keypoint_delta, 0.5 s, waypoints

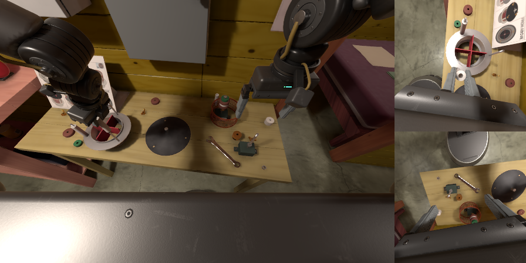R 172 275 228, 0 100 0, -100 0 0, 110. L -364 388 287, -41 91 11, 25 0 97, 20. Base. Camera 619, 0 85 53, 100 0 0

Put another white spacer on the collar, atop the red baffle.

R500500500 L490506502499500496501500505 B500500500
